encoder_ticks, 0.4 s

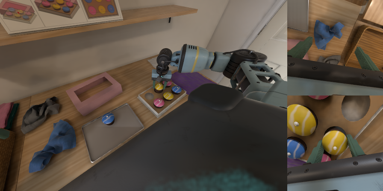R joints 94 68 -83 104 -98 84 -103, 459 -392 57, 1 0 -100, 65 76 1, 58. L joints 126 57 -87 114 105 -101 60, 422 270 256, 0 0 -100, -1 100 0, 110. Torso joints 460. Base. Head -35 50. Camera 144 -44 512, 53 -37 -77, -57 -82 0
3117,2821,1108,3234,935,2999,877,58,3482,2693,1058,3348,3246,898,2729,110,460,0,0,2048,1650,2617

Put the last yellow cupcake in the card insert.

3106,2818,1104,3230,927,2986,876,57,3482,2693,1058,3348,3246,899,2729,110,460,0,0,2048,1650,2617
